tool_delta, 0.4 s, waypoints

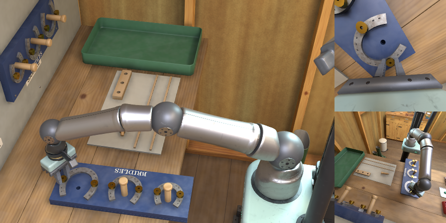R -355 1319 1064, 0 100 0, -65 0 -76, 24. Base. Camera 1373, 0 69 72, 100 0 0

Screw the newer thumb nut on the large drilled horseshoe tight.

R500499500500500602477 B500500500
